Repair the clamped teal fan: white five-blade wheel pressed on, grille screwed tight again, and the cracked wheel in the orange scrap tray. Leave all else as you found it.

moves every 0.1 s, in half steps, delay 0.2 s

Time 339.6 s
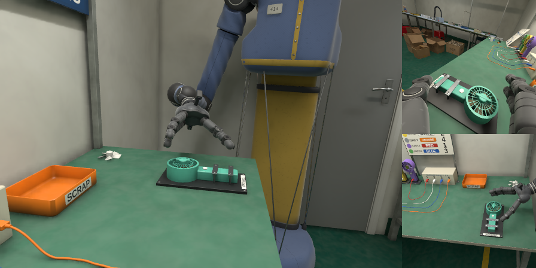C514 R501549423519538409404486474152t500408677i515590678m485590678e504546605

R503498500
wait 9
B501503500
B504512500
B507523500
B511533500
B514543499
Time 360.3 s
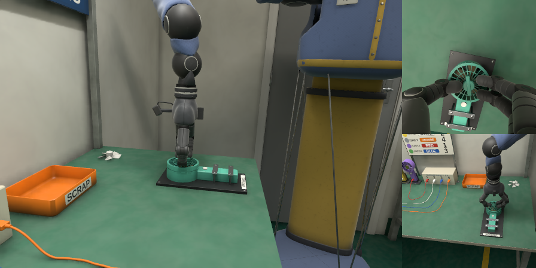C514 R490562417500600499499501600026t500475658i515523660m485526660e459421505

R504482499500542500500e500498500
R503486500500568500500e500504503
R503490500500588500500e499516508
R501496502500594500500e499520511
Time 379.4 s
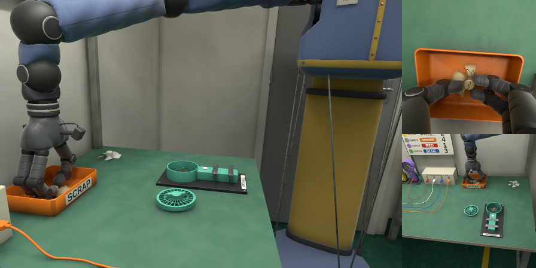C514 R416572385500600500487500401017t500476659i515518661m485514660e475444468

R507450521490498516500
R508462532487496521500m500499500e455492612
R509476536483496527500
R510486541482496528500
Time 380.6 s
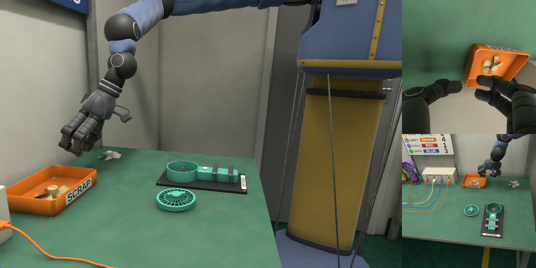C514 R419557412458587473504473404024t500476658i515523660m485522660e458435535

R513498598512490493500
R510500588517490483500
R506500570519492476500
R505500553521494472500
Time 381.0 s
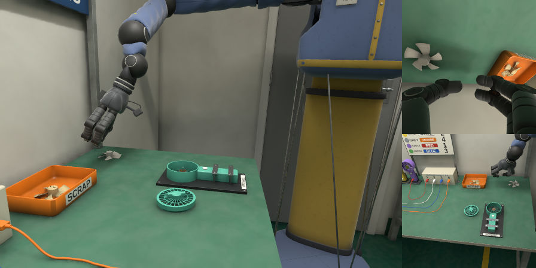C514 R422556435460588474513478403024t500476658i515523660m485522660e459429554

R503500544521494469500
R503500539521496469500
R502502534521496472500
R503504529520496474500
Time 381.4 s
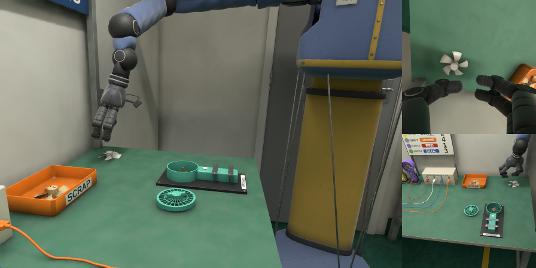C514 R423558448478597486515489402024t500476658i515523660m485522660e459427557

R502504522517498476500
R502502512510500487500
hold
R503498500
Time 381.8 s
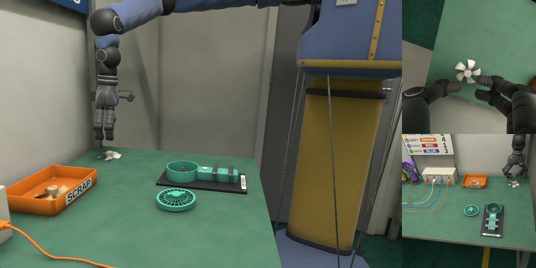C514 R424559455498600498517498401024t500476658i515523660m485522660e458428550

hold
hold
R503496500
hold
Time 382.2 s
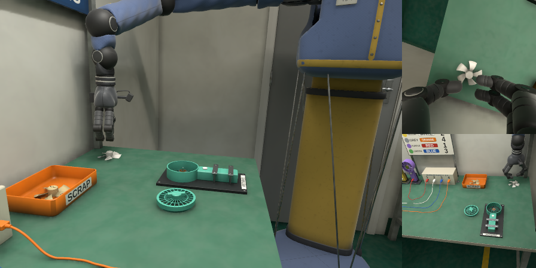C514 R424560455500600500517500401024t500476658i515523660m485522660e458429549

hold
R507514502
R510530502e499510483
R508538501
R504534499
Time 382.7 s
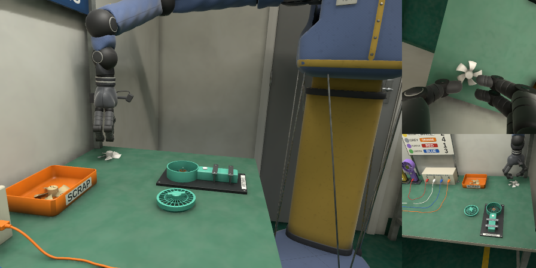C514 R424561455500600500517500401024t500476658i515523660m485522660e458429548

R504530502500500500500
R503524503
R504516502
R504510502
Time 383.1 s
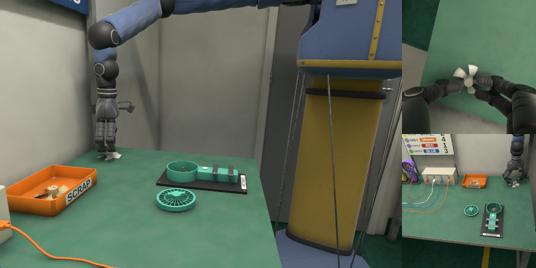C514 R425570455500600500517500401024t500476658i515523660m485522660e458432545

R503504500
hold
hold
Rt500504500i500496500m500496500
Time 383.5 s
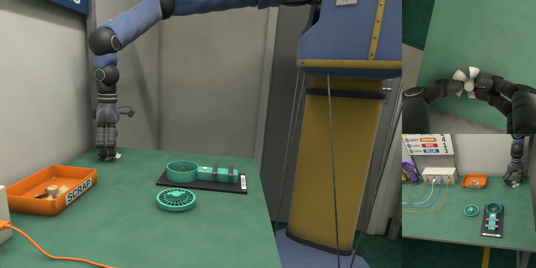C514 R425573456500600500517500401024t500476658i515523660m485522660e458433544

Ri500495500m500495500
Rt500504500i500495500
Rt500503500i500495500m500495500
Rt500503500i500495500m500495500
Rt500503500i500495500
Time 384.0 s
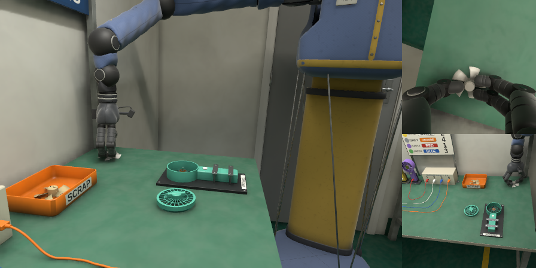C514 R425573456500600500517500401016t500480658i515518660m485518660e458433544

Rt500499500i500495500m500501500
Rt500499500i500499500m500499500
Rt500502499i500499499m500498499
Rt500505497i500498498m500496498
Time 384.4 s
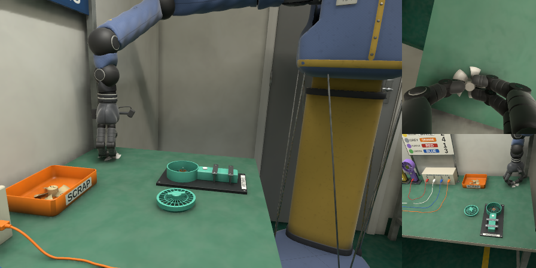C514 R425573456500600500517500401011t500481659i515514660m485515660e458433544

hold
Rt500505498i500497499m500496499
Rt500504499
hold
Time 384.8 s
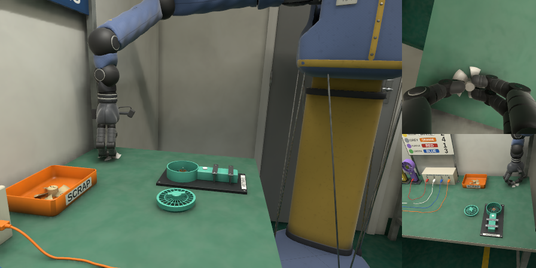C514 R425573456500600500517500401010t500482658i515513660m485515660e458433544

Rm500496498
R503494500
R503478500
R504460499498498501500t500505498i500496498m500495498
R515448496495492509500
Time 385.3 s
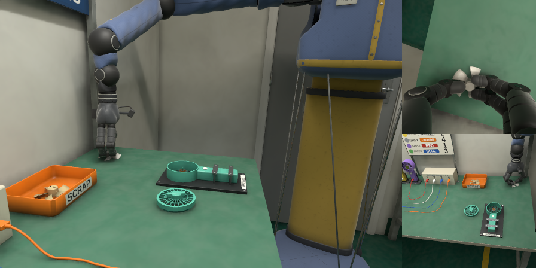C514 R425573456500600500517500401009t500482658i515513660m485515660e458433545

R525444493490486519500
R535452486485478525500m500494497
R540466483484474528500
R545476479486472530500t500506498i500495498
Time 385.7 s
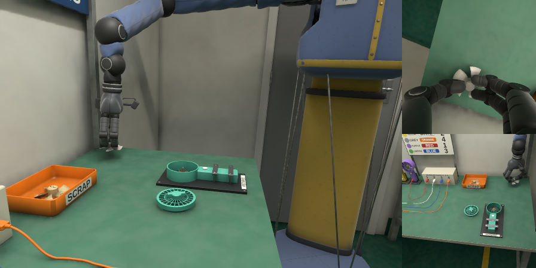C514 R427563454493600496523497403009t500482658i515513660m485515661e458429552

R551478474487468531500m500493497
R558480473493464532500e504494520
R567482468497458531500t500506497
R577482458506450529500
